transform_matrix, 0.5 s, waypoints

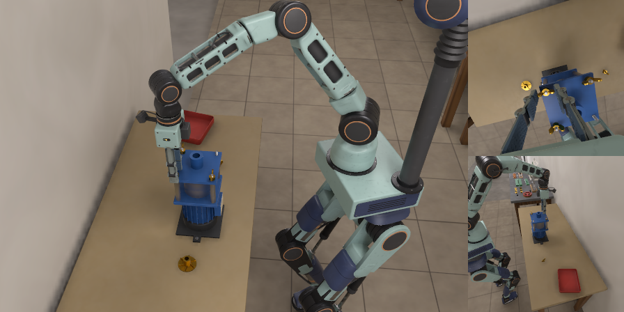R 557 -41 269, -1 -1 -100, -35 -94 1, 41. Base. Camera 649 969 1212, -19 -72 -66, -97 25 0
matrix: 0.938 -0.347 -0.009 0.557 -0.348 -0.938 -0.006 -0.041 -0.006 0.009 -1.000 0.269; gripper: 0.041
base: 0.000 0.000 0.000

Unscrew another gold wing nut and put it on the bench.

matrix: 0.961 -0.276 -0.008 0.557 -0.277 -0.961 -0.007 -0.041 -0.005 0.009 -1.000 0.270; gripper: 0.029
